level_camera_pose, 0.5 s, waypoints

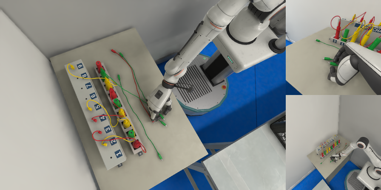R 173 890 167, 25 89 -37, -80 -2 -60, 8, tips 25 45 155, 25 88 157, 9 62 105, -14 57 94, -30 56 84. Base. Camera 891, 7 95 31, 100 -7 0
R543722292525589463420498440008t500500500i500500500m500500500r500500500l500500500 B500500500

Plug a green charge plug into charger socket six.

R543723292525589463420498440007i500499500m500500501
